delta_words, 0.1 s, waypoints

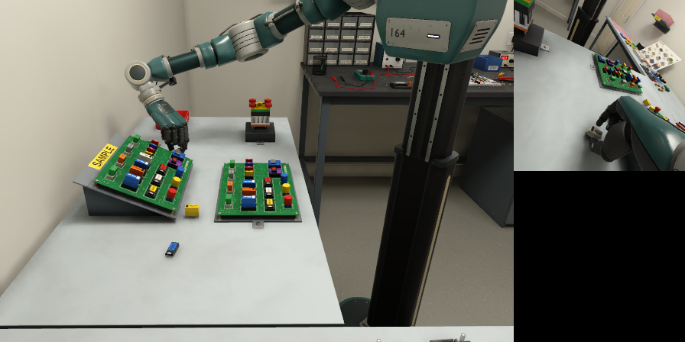R -227 424 1023, 0 100 0, 83 0 -56, 13, tips 15 27 124, 15 66 125, 7 44 74, -10 40 66, -22 39 59. Base. Camera 456, 0 44 90, 100 -1 0

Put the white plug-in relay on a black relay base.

R down 5 near 1 tipaway 0t500500500i500500500m500500500r500500500l501500499 B500500501
